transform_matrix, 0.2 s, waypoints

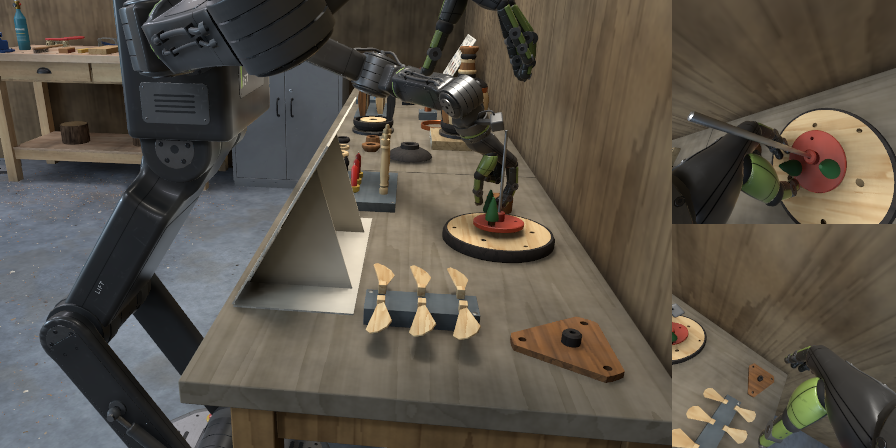R 448 -204 375, 0 0 -100, 100 0 0, 96, tips 15 -12 123, 21 106 124, 4 106 125, -13 107 122, -28 104 102. L 544 165 77, -11 -5 -99, -89 -44 12, 37, tips 15 -21 125, 24 -73 126, 6 -72 126, -10 -41 65, -21 -39 59. Base. Camera 362 -1007 464, -11 93 -36, 99 12 1
right matrix: 0.001 1.000 -0.002 0.448 1.000 -0.001 0.000 -0.204 0.000 -0.002 -1.000 0.375; gripper: 0.096; thumb: 0.015 -0.012 0.123; index: 0.021 0.106 0.124; middle: 0.004 0.106 0.125; ring: -0.013 0.107 0.122; little: -0.028 0.104 0.102
left matrix: 0.447 -0.888 -0.106 0.544 -0.894 -0.444 -0.053 0.165 0.000 0.119 -0.993 0.077; gripper: 0.037; thumb: 0.015 -0.021 0.125; index: 0.024 -0.073 0.126; middle: 0.006 -0.072 0.126; ring: -0.010 -0.041 0.065; little: -0.021 -0.039 0.059
base: 0.000 0.000 0.000

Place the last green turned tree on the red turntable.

right matrix: 0.001 1.000 -0.003 0.448 1.000 -0.001 0.001 -0.204 0.001 -0.003 -1.000 0.375
left matrix: 0.447 -0.888 -0.108 0.544 -0.894 -0.444 -0.053 0.164 0.000 0.120 -0.993 0.099; middle: 0.006 -0.073 0.126; ring: -0.010 -0.040 0.066
